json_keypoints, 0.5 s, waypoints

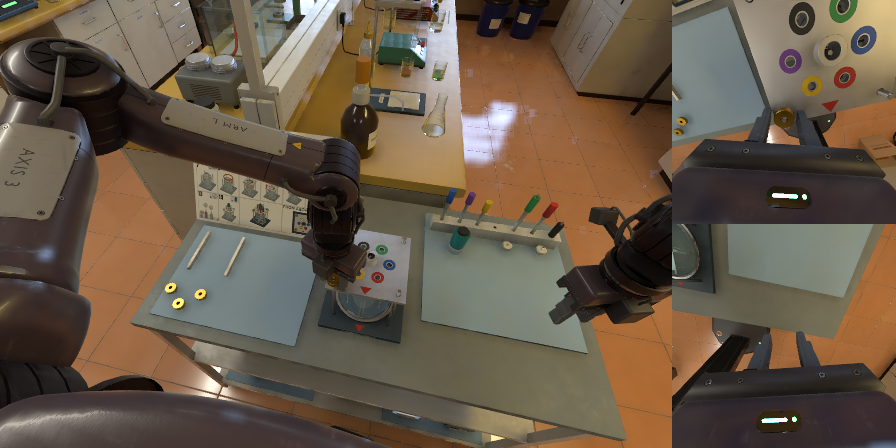R 431 -280 271, 0 0 -100, 36 -93 0, 34. L 422 117 191, 0 1 -100, -26 -96 -1, 36. Base. Camera 129 21 751, 60 19 -78, 29 -96 0
{"right": {"points": [430.4, -280.0, 391.2, 421.0, -254.8, 271.1, 440.5, -305.6, 271.3]}, "left": {"points": [422.5, 116.7, 310.9, 415.0, 90.6, 190.8, 429.6, 144.3, 191.1]}, "base": [0.0, 0.0, 0.000]}

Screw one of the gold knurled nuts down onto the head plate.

{"right": {"points": [430.3, -280.1, 391.5, 421.0, -254.9, 271.4, 440.4, -305.7, 271.6]}, "left": {"points": [423.5, 116.5, 311.2, 443.4, 98.4, 190.9, 402.6, 136.4, 191.4]}, "base": [0.0, 0.1, 0.000]}
